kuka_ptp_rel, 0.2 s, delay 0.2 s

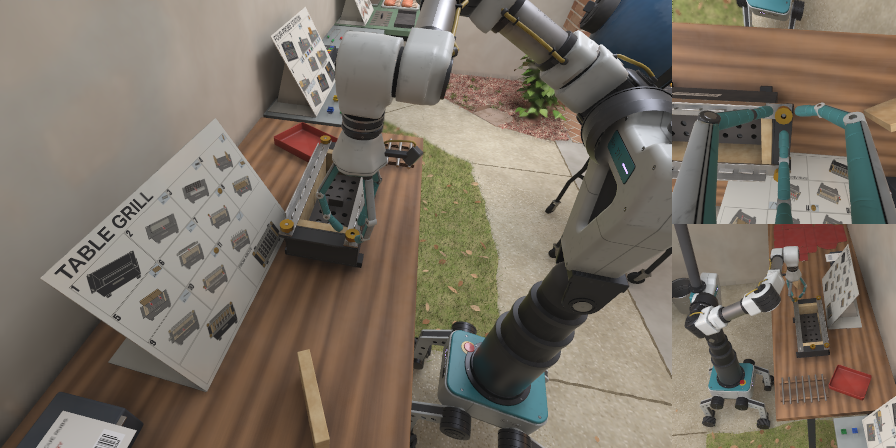R joints 123 5 -99 103 117 -79 22, 470 148 1013, 0 0 -100, 33 94 0, 37, tips 0 -25 199, 21 12 199, -22 12 199. Torso joints 293. Base. Camera 362 583 1462, 22 -68 -70, -94 -34 3

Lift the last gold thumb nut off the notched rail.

PTP_REL {A1 2.21, A2 -1.18, A3 -3.20, A4 0.04, A5 2.26, A6 3.31, A7 17.95}
GRIP(36.9)
